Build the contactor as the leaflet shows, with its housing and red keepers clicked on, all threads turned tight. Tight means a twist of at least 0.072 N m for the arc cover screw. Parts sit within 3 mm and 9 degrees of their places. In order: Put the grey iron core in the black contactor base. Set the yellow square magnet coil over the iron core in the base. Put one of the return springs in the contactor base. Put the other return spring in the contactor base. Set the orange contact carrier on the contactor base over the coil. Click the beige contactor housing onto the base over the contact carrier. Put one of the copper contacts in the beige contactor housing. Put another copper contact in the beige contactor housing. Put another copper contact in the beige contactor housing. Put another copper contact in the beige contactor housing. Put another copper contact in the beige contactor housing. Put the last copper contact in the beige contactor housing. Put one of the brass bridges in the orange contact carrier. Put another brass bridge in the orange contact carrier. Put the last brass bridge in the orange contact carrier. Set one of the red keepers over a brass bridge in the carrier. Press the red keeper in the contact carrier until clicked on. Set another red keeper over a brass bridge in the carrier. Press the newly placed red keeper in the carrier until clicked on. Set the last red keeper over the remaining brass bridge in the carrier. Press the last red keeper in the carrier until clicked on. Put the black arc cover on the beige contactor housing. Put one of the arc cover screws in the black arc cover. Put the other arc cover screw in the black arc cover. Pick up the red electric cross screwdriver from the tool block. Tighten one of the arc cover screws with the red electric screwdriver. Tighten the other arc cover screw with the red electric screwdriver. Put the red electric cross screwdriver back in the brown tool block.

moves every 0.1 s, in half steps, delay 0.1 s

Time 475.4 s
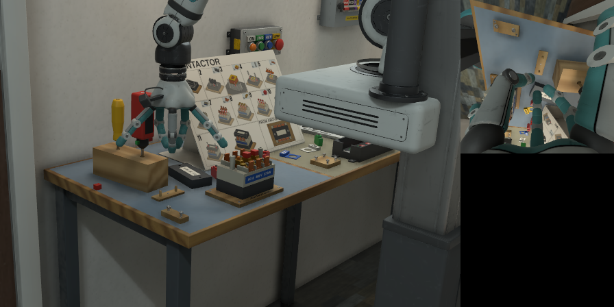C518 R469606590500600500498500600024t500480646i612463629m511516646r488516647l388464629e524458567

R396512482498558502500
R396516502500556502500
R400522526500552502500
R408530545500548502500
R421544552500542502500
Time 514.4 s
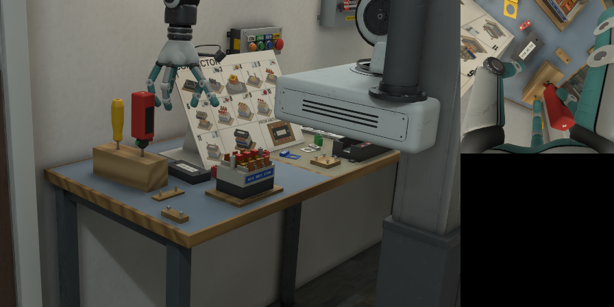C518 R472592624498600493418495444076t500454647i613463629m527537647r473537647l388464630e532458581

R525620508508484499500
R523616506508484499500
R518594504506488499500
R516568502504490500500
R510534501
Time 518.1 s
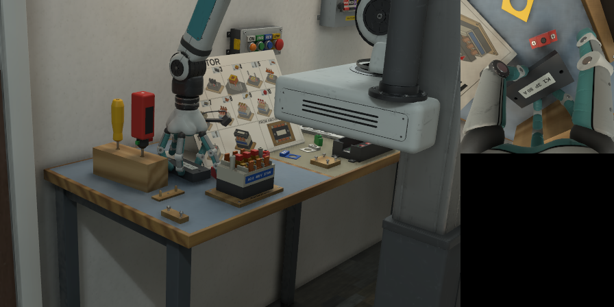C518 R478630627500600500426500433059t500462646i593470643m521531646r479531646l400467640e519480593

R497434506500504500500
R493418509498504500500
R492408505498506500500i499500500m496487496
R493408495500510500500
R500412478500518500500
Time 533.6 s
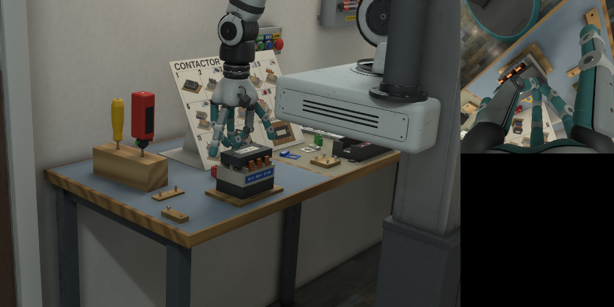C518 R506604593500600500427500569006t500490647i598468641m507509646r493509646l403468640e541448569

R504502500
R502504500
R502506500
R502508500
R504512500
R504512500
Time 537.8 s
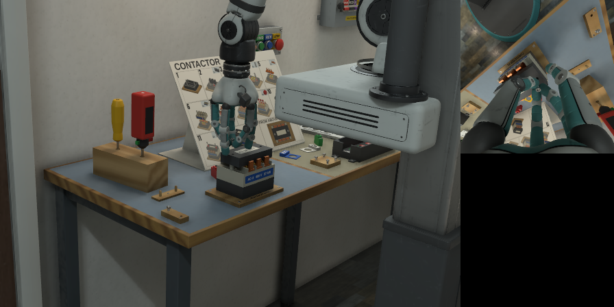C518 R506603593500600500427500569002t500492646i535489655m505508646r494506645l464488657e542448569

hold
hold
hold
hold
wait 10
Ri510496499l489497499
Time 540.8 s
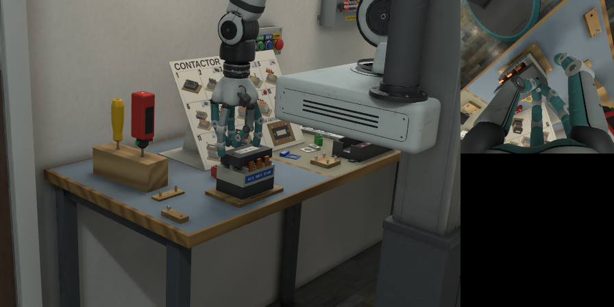C518 R506603593500600500427500569001t500492646i552483653m505508646r494506645l447483653e542448569

Ri480507498l522507497
Ri482506497l520507496
hold
hold
hold
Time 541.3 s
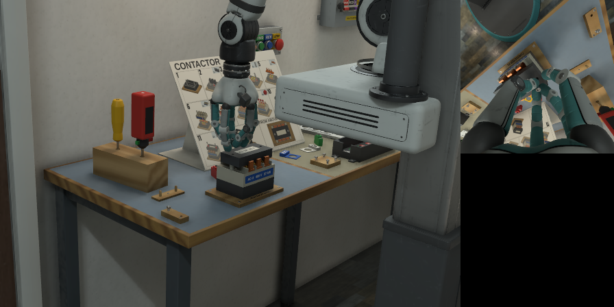C518 R506603593500600500427500569001t500492646i524492650m505508646r494506645l477493649e542448569

hold
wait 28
R502506500
R502514500
R502516500
R504516500
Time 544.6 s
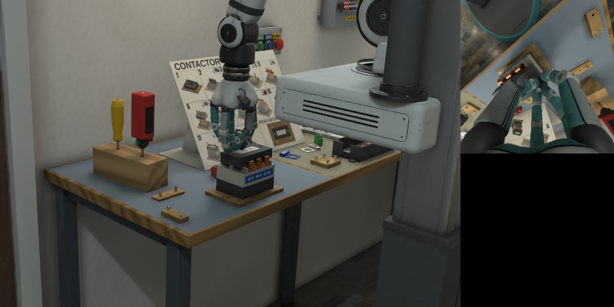C518 R506605593500600500427500569001t500492646i523493649m505508646r494506645l479493649e540449569

hold
hold
Ri491503497l511503497
Rl515504495
hold
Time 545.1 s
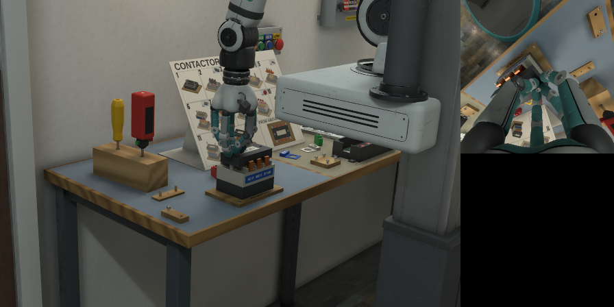C518 R506607593500600500427500569001t500492646i518494648m505508646r494506645l485495647e539450571

hold
Rt500496500m504506500r497505502l502501499
Rm506509501l500500499
Rm507509500l499500499
Rt500497501m502502500
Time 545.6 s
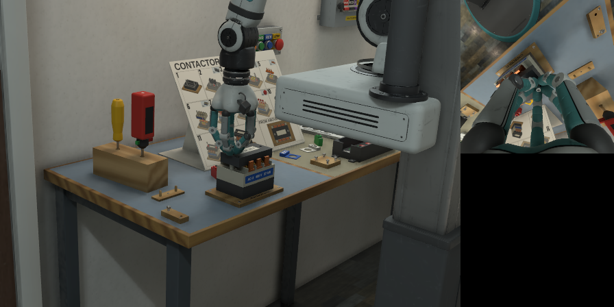C518 R506607593500600500427500569011t500489645i514495647m509514646r493511647l487495647e539450571

Ri499500500m498497500
Rt500498501
hold
Rm499498500
hold
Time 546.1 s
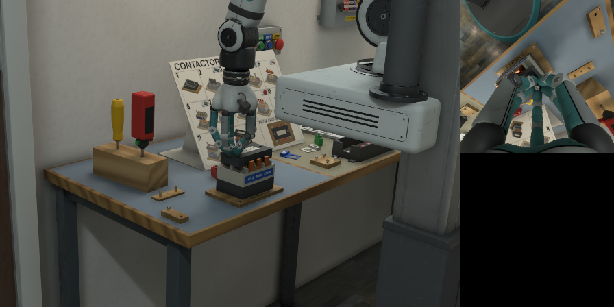C518 R506607593500600500427500569012t500487646i513495647m509512646r492512647l487496646e539450571

hold
R502494502
R502492502
R504492504
R505496508
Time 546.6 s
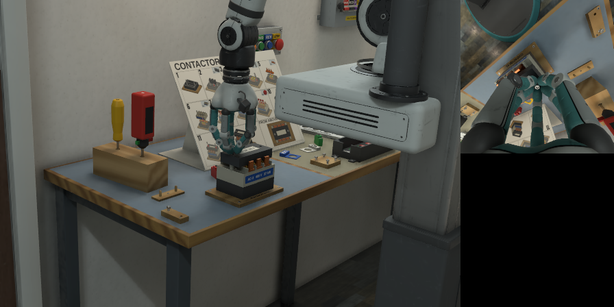C518 R506606593500600500427500569012t500486646i513495647m508512646r492512647l487496646e539450570

R501498506
R496498500
R495498494
R499498492
R503498492
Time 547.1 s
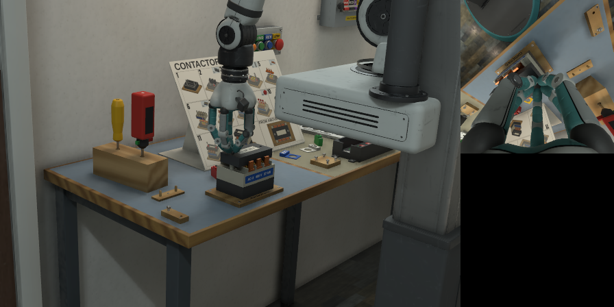C518 R505606593500600500427500569012t500486646i513495647m508512646r492512647l487496646e539450570

R507498491
R510500495
R510500499
R510498503
R509498505
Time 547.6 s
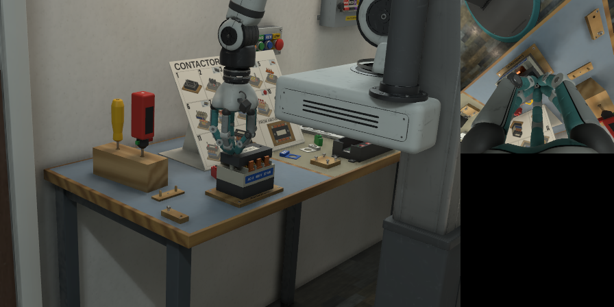C518 R507606592500600500427500569012t500486646i513495647m508512646r492512647l487496646e539449570

R507498507
R503498508
R499498508
R497498506
R498498498
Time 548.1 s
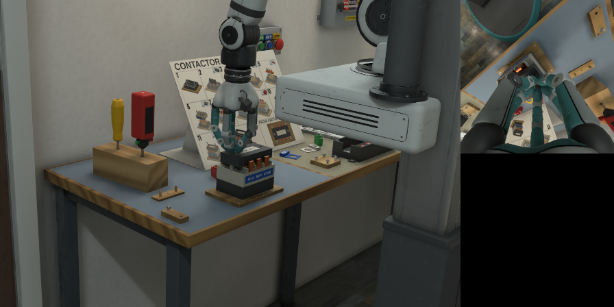C518 R507606594500600500427500569012t500486646i513495647m508512646r492512647l487496646e540450571

R501498492
hold
hold
hold
R502488500
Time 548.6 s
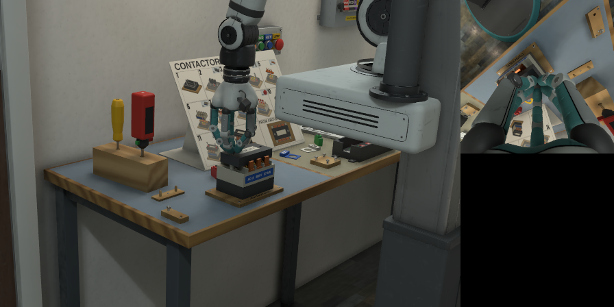C518 R506606593500600500427500569012t500486646i513495647m508512646r492512647l487496646e540450570

R502478500
R503468506
R503466510
R503478508
hold
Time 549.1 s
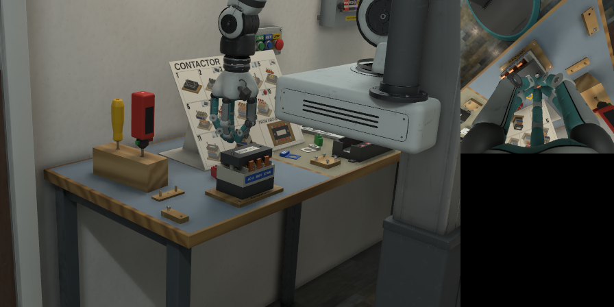C518 R506599594500600500427499569012t500486646i513495647m508511646r492512647l487496646e544447567

hold
hold
hold
Rt500498500i555482506m501501500r498501500l445482507
Ri598468484l402468484
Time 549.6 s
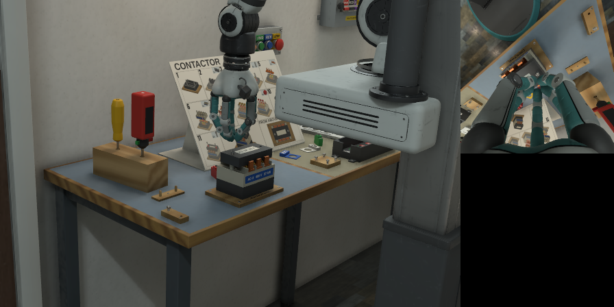C518 R506599594500600500427500569012t500486646i515495648m509512646r492512647l485495647e545446567

Rt500498500i587472479r499501500l413472479
Ri544486480l455486480
R500484496i513496490m500501500l487496491
R493458491i508498493l493498494
R473462474
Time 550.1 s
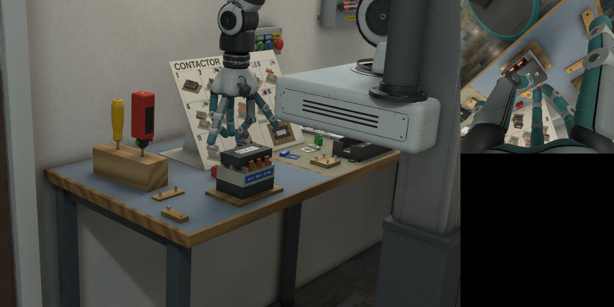C518 R506597594500600500427500569016t500484646i607465634m509513646r491513647l393465634e546446566

R447500451
R428534437l498499498
R423548431
R425552431
R427554433
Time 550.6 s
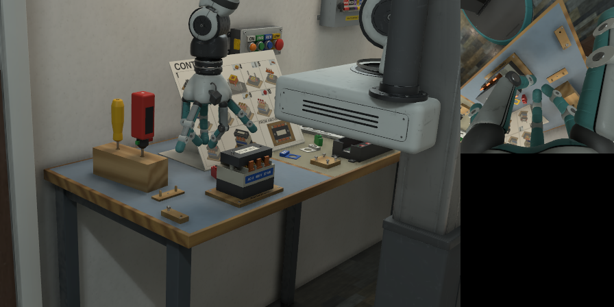C518 R489601579500600501427500569016t500484646i613464629m509513646r491513647l388463630e537448561

R434564440
R445578449
R462582465
R482574484
R497550494
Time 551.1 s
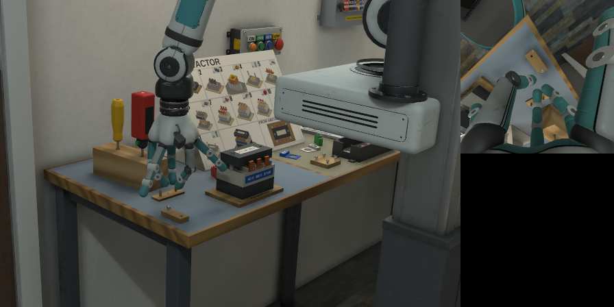C518 R474621566501600501427500569016t500484646i613464629m509513646r491513647l388463629e516463557

R502520498
hold
hold
hold
hold
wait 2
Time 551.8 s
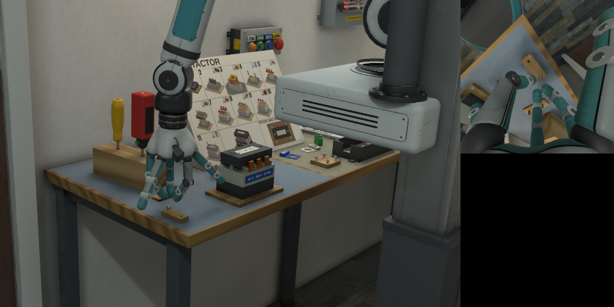C518 R474625566500600500427500569016t500484646i613464629m509513646r491513647l388463629e511468558

R498512498
R493526495
R495530494
R498524496
R502514500
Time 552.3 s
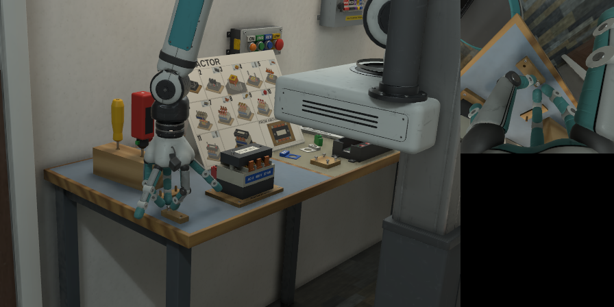C518 R473631565500600500427500569016t500484646i613464629m509513646r491513647l388463629e508472558

hold
R504502500
Rr499501500
Rt500501500m500499500r501499500
Rt500504500m498496500r503497500
hold
Rt500504500m497496500r503497500
Rt500504500m497497500r503496500
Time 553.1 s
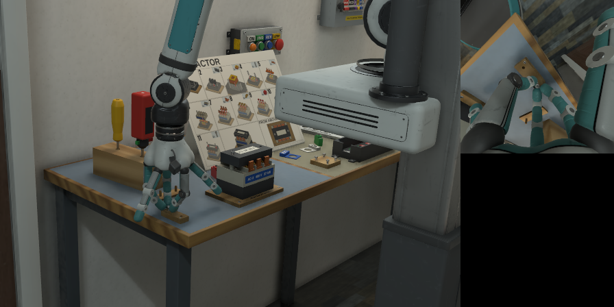C518 R472631565500600500427499569009t500488646i613464629m508510646r493510646l388463629e507473558

Rt500499500m497496500
Rt500501499i499500500m499499499r501499499
Rt500505497i495501504m498498497r502498497l504501503
Ri494502505m499499498r502499498l506502505
Rm498498498r502498498l506502505
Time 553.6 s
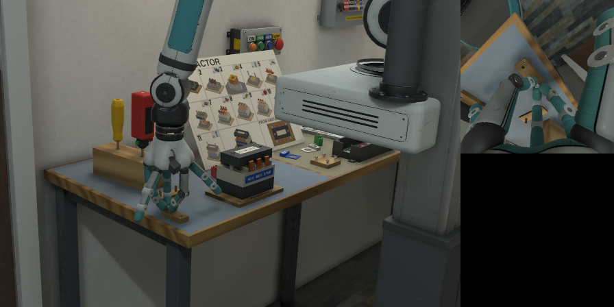C518 R472631565500600500427499569005t500488646i611464630m506508646r494508646l389464630e507473558

Ri495502504m498497499r502497499l506502505
Ri495501504l506502505
Ri495501504l506502504
Ri495501504l505502503
R504496500i494502504l504501502
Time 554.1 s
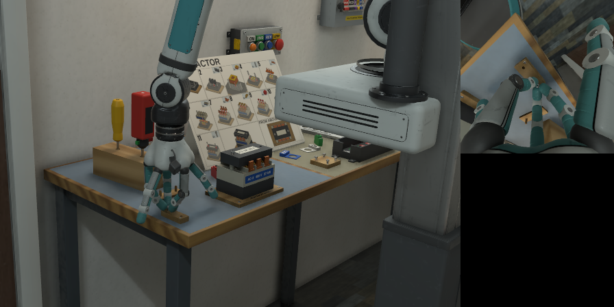C518 R473631565500600500427499569005t500489646i603466637m507508646r494508646l398467638e507473558

R504490500
R502486500m498497498l501501501
R502484500r502497498
R502478500
R504468502
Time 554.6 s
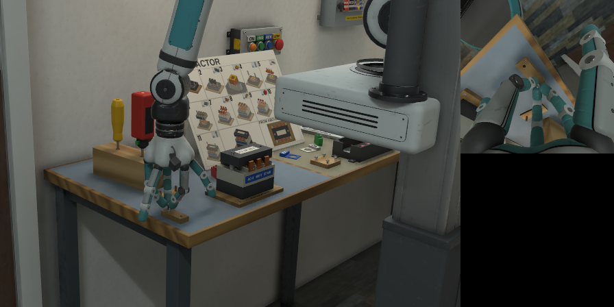C518 R473629565500600500427500569005t500489646i598468641m507509647r494508647l402468640e508471558

R506444503
R511420507
R524406520
R542408536
R560428555
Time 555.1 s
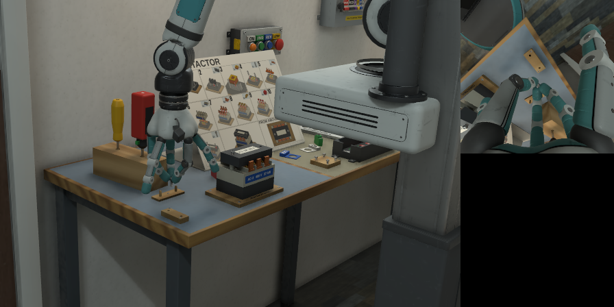C518 R475613567499600500427499569005t500489646i598468641m507509647r494508647l402469641e520459557

R575452567
R582474574
R586488576
R588494576
R588496576
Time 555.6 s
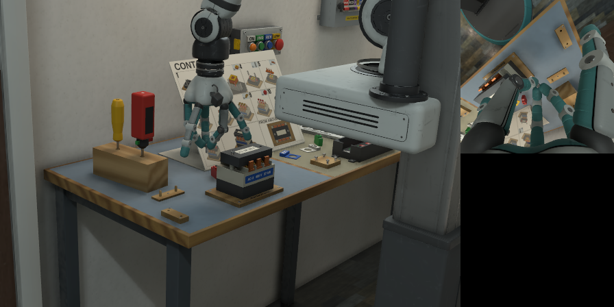C518 R494601584499600500427500569005t500489646i598468641m507509647r494508647l402469641e538448563

R586496578
R586496578
R586496576
R579498571
R557512551
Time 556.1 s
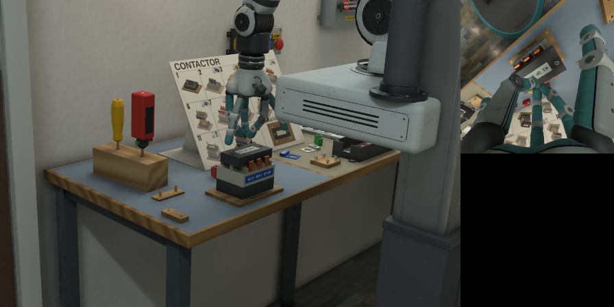C518 R517600605499600500427500569005t500489646i598468641m507509647r494508647l402469641e549446573

R533526529
R513522513
hold
hold
hold
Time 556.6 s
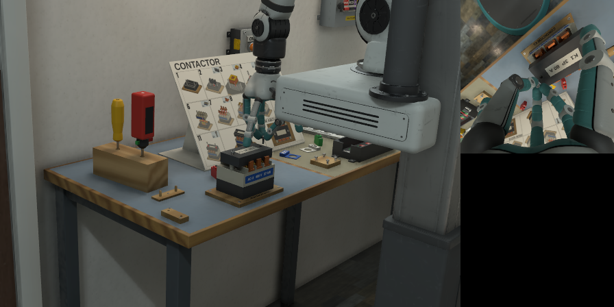C518 R525604613500600500427500569005t500489646i598468641m507509647r494508647l402469641e551448579

hold
hold
hold
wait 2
R495498492
R491498489
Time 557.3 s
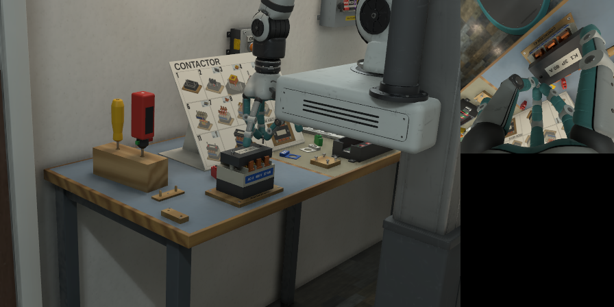C518 R525604612500600500427500569005t500489646i598468641m507509647r494508647l402469641e551448579

R493498491
Rt500503499m498496498
hold
hold
R502502500
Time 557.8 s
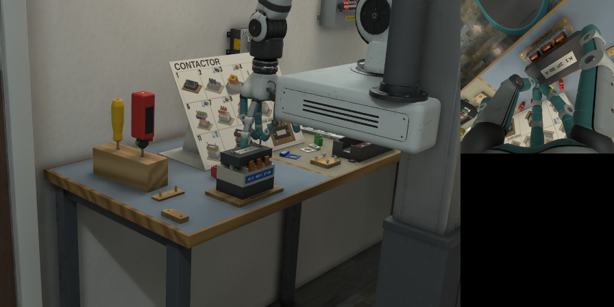C518 R523604611500600500427500569005t500489647i598468641m507508647r494508646l402469641e550448578

R502504500
R502506500
R502508500
R502510500
R504514500
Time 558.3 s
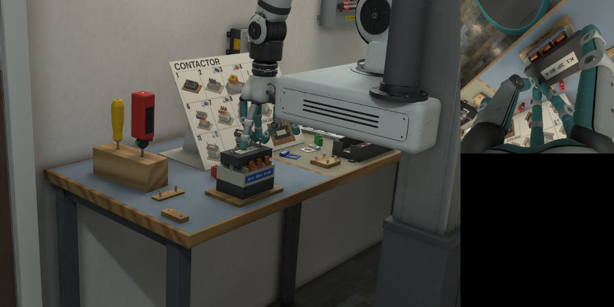C518 R523605611500600500427500569005t500489647i598468641m507508646r494507646l402469641e549449579

hold
R502502500t500503498m498499499r502498499
hold
hold
R502492500m498498499
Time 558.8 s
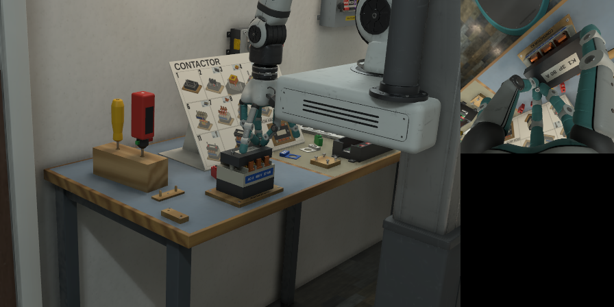C518 R523607611500600500427500569001t500491645i598468641m506507646r495506646l402469641e548450581

R502484500
R502480500
R504480498
R504488498
R502494500
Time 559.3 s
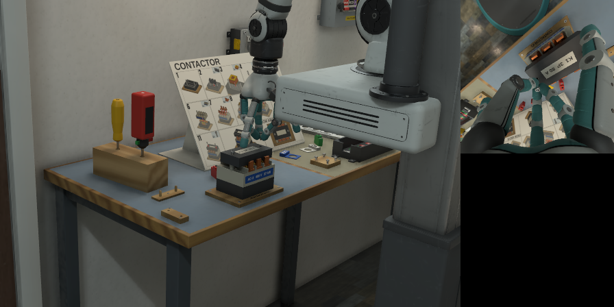C518 R523603611500600500427500569001t500491645i598468641m506507646r495506646l402469641e550448578

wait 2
Rt500502499i497501502l503501502
hold
Ri497501502l504501502
Ri497501502l504501502
Ri497501502
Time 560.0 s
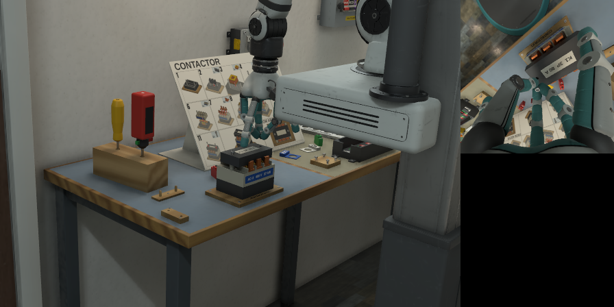C518 R523603611500600500427500569001t500491646i595469643m505506646r495506646l406470643e550448578

Ri497501502l504501502
Ri497501502
Ri497501502l504501502
Ri497501502l504501502
Ri497501502
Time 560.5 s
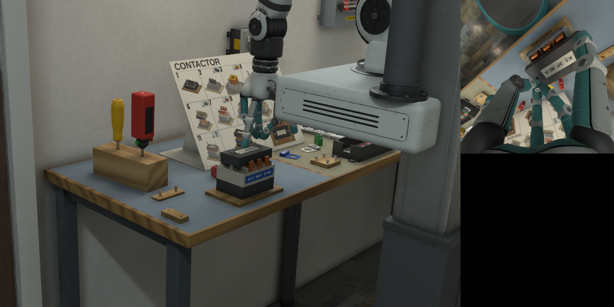C518 R523603611500600500427500569001t500491646i590470645m505506646r495506646l411471645e550448578

hold
hold
Ri475508508l525508507
Ri475508508
Ri474509506l526508505
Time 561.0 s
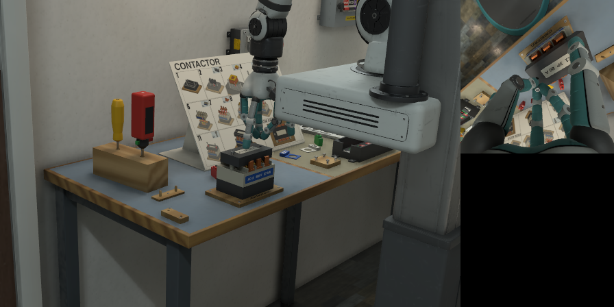C518 R523603611500600500427500569001t500491646i576475652m505506646r495506646l425476650e550448578

Ri474509503l526508502
Ri474509501l526508500
Ri474508498l525508497
hold
hold
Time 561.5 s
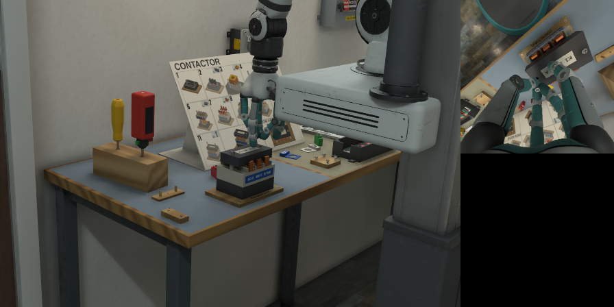C518 R523603611500600500427500569001t500491646i537488655m505506646r495506646l464488652e550448578

hold
hold
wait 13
Ri510497498l490497498
Ri521493501l475492503
Ri526492501l475492502
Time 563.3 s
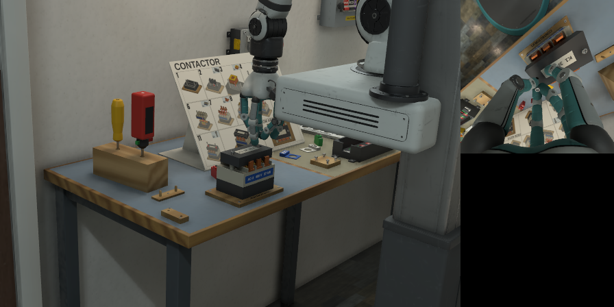C518 R523603611500600500427500569001t500491646i536488653m505506646r495506646l464488650e550448578

Ri526492500l475492500
Ri525492497l474492496
Ri522493495l475492495
Ri519494494l481494496
Ri514495495l488496497
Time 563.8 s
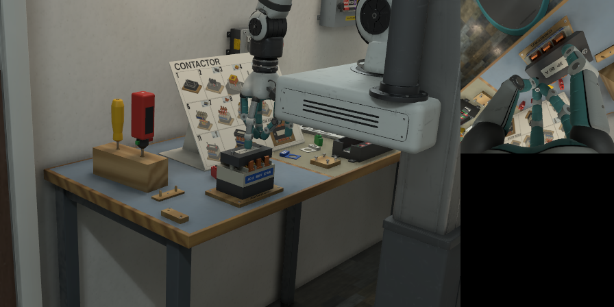C518 R523603611500600500427500569001t500491646i575476651m505506646r495506646l423475649e550448578

hold
hold
Ri495502500l505502500
Ri475508506l525508507
Ri475508506l525508506
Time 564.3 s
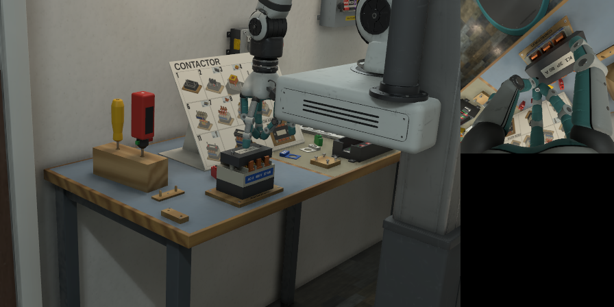C518 R523603611500600500427500569001t500491646i581474648m505506646r495506646l419474648e550448578

Ri474508503l526508504
Ri474508500l526508501
Ri475508498l525508498
Ri479507498l523508497
Ri482506498l521507497
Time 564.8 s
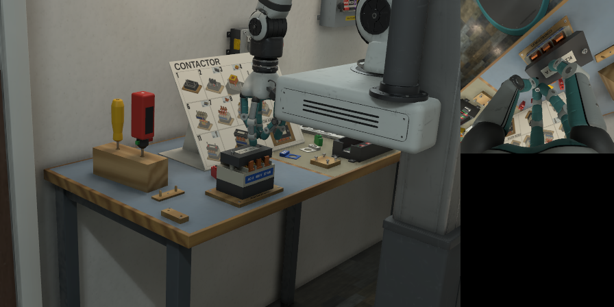C518 R523603611500600500427500569001t500491646i540487652m505506646r495506646l460487652e550448578

Ri483506497l518506497
hold
hold
hold
hold
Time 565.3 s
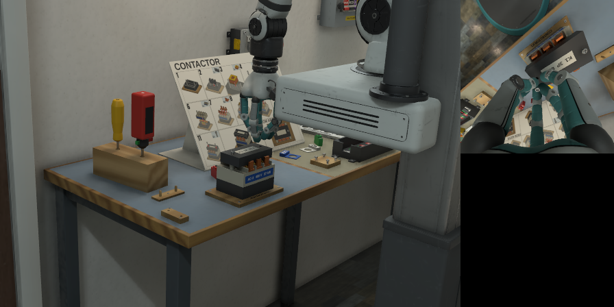C518 R523603611500600500427500569001t500491646i520493649m505506646r495506646l481494649e550448578

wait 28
R502506500
R502514500
R502518500
R504516498
R504508498
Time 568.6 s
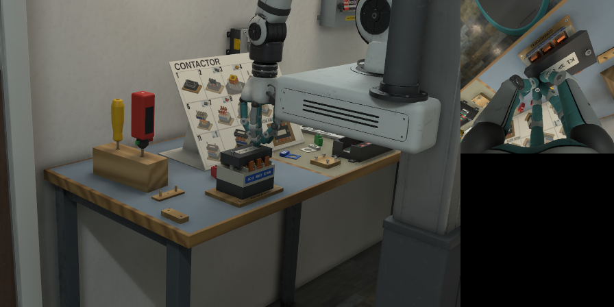C518 R523606611500600500427500569001t500491646i520493649m505506646r495506646l481494649e549449580

hold
R502500500i492503498l506502498
Ri487504496
hold
hold
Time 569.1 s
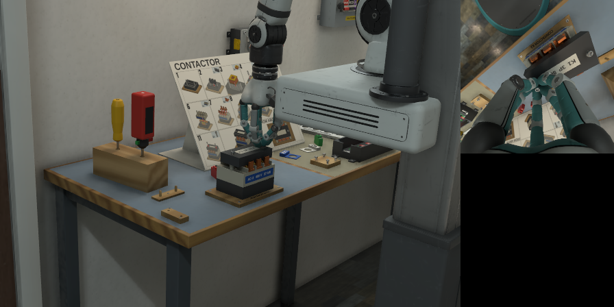C518 R523607611500600500427500569001t500491646i513496647m505507646r495506646l485495647e548450580

Rt500496500i499500499m505506500r493509501
Rt500494500i500500499m505505500
Rt500496500i501500500m504504500r493509500
Rt500499501m501501501r499502500
Rt500500501r502498500
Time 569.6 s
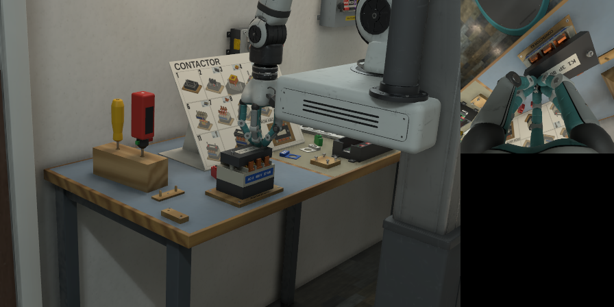C518 R523607611500600500427500569015t500486645i513496647m509512646r489515646l486495647e548450580

hold
Rr503496500
Rr504494500
Rr506492499
Rr507491497
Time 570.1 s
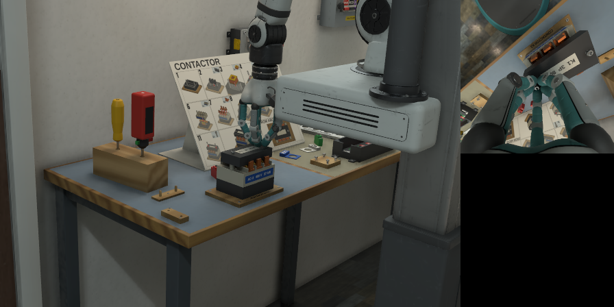C518 R523607611500600500427499569013t500486646i513496647m509512647r491513648l487496647e548450580

Rr507490494
Rr505492493
Rr502496495
Rr500498496
R503498494r501498496
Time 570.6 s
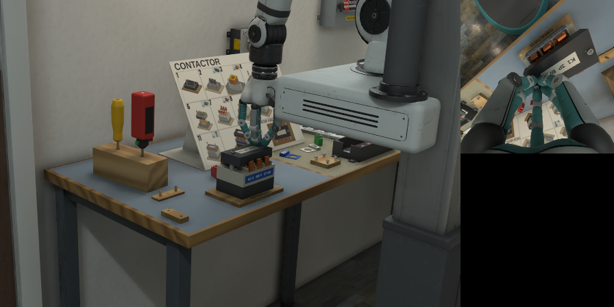C518 R523607611500600501427499569013t500486646i513496647m509512647r491512647l487496647e548450580

R504494496r502496496
R504492500r503494497
R505494506r503494499
R501498506r503496501
R496498502r502498502
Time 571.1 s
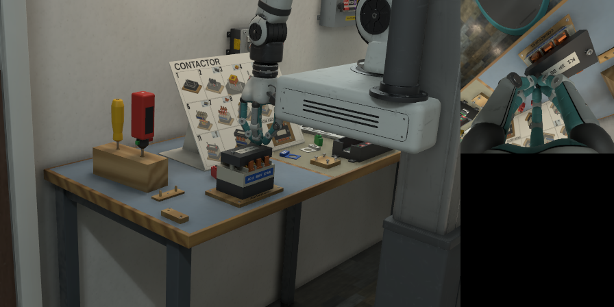C518 R523606611500600500427500569010t500486646i513496647m509512647r493509644l487495647e549450580

R496498496r499502502
R497498494r497505502
R501500492r496507502
R503500492r495508501
R507498493r498502500
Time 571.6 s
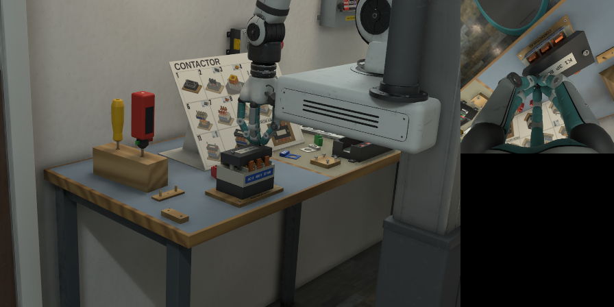C518 R522606610500600500427500569013t500486646i513496647m509512647r491513647l487495647e548450579

R510498495r500499499
R510498499r502496499
R510500503r504493498
R509500505r505490497
R507502505r505489497
